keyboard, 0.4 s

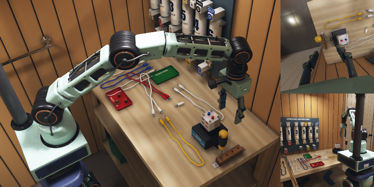R 247 929 813, 0 100 0, -50 0 86, 74. Base. Camera 2037, -6 70 71, 100 9 0

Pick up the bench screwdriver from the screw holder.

> a6 f5 s12 q24 x16
